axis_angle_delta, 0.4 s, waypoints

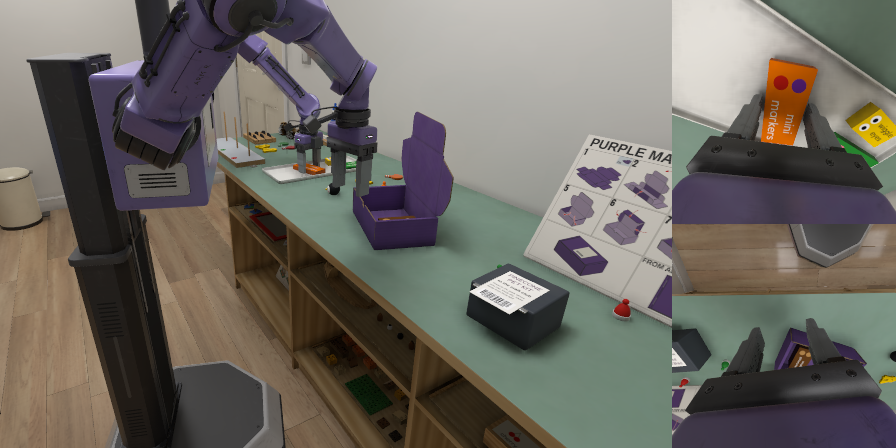R 410 -156 981, 0 0 -100, -50 86 0, 60. L 409 504 818, 0 0 -100, 80 61 0, 60. Base. Camera 225 -967 1274, 17 89 -42, 98 -18 1

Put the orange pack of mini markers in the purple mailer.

right position: 0.0 0.0 0.0
left position: -0.1 0.0 0.1; rotation: 0.02 0.08 -1.00 0.2; gripper: 5.4
base: 0.0 0.0 -0.1
